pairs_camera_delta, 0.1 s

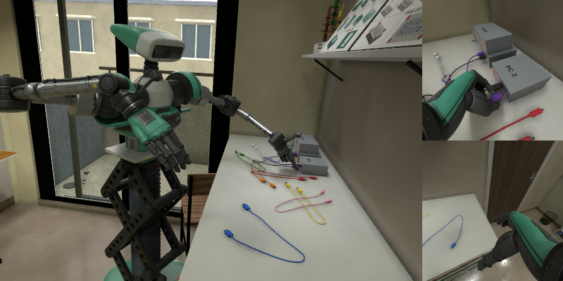R -97 35 718, 32 78 54, 61 27 -75, 96, tips 15 -12 123, 21 106 124, 4 106 125, -13 107 122, -28 104 102. L 438 131 1473, 46 88 14, -22 27 -94, 6, tips 16 -32 124, 15 -62 125, 7 -44 67, -10 -42 60, -21 -40 54. Base. Camera 568, 5 -96 -29

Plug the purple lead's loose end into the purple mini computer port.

R: position x=+0 y=+0 z=+0 | L: position x=+6 y=+1 z=-1 rotation rx=+0.1 ry=-0.4 rz=+0.9 grip=-6 thumb thumb_x=+1 thumb_y=-4 thumb_z=-1 index index_x=+0 index_y=+4 index_z=-1 middle middle_x=+0 middle_y=+0 middle_z=+0 ring ring_x=+0 ring_y=+0 ring_z=+0 little little_x=+0 little_y=+0 little_z=+0 | base forward=+0 left=+0 turn_left=+0.0
